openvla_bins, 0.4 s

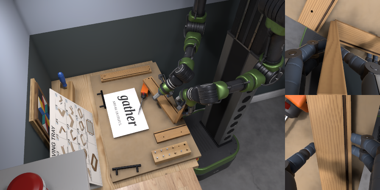R 104 12 1339, -17 40 90, 86 -39 34, 53, tips 0 -34 144, 12 36 146, -12 36 146. L 201 71 1183, -6 53 84, -72 -61 33, 9, tips 0 14 144, 12 -13 146, -12 -11 146. Base. Camera 1951, -3 -64 -77

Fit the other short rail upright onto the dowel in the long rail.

135 122 131 130 135 139 77 128 128 128 128 128 128 128 128 128 128 127 129 129 143 149 0 128 128 128 128 128 128 128 128 128 128 128 128
